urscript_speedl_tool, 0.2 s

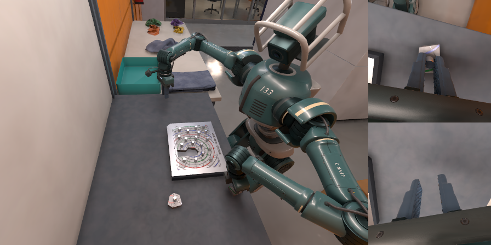R -69 569 840, -1 100 -1, -50 1 87, 26. L 247 660 357, 24 97 5, 16 1 -99, 13. Base. Camera 693, 4 68 74, 100 -6 0

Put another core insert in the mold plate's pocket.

speedl(in_tool([0.000, 0.000, 0.000, 0.00, 0.00, 0.00]), a=5) # right
rq_move(195) # right
speedl(in_tool([0.016, 0.000, -0.063, 0.00, 0.00, 0.00]), a=5) # left
rq_move(255) # left
set_base([0.000, 0.000, 0.00])
